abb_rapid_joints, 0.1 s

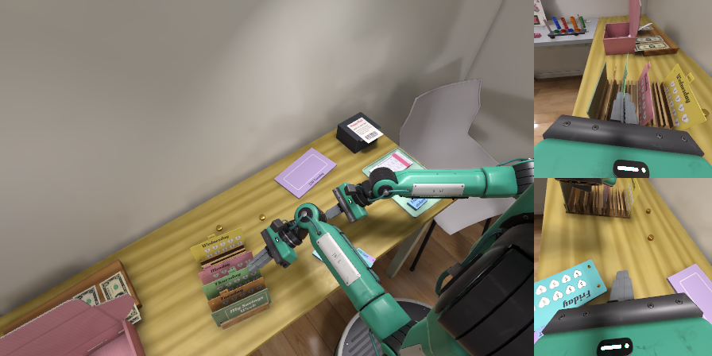R joints 13 16 -51 90 -140 39 -48, 490 71 73, 33 70 -64, 94 -18 29, 0. L joints 0 -5 -7 90 -69 -91 -102, 478 346 115, 10 89 -45, 96 -21 -19, 1. Torso joints 845. Base. Camera 134 478 983, 52 -31 -80, -59 -81 -6
T_ROB_R: MoveAbsJ [13.1,16.1,-51.1,90.3,-140.0,38.6,-48.1], vmax, fine, tool0;
T_ROB_R: g_MoveTo 0.0;
T_ROB_L: MoveAbsJ [-0.4,-5.4,-7.2,90.2,-68.7,-90.6,-102.5], vmax, fine, tool0;
T_ROB_L: g_MoveTo 0.9;
Set_torso [844.8];
Set_base [0.0,0.0,0.0];

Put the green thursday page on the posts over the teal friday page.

T_ROB_L: MoveAbsJ [1.0,-5.9,-7.6,95.8,-69.4,-93.6,-108.8], vmax, fine, tool0;
T_ROB_L: g_MoveTo 0.0;
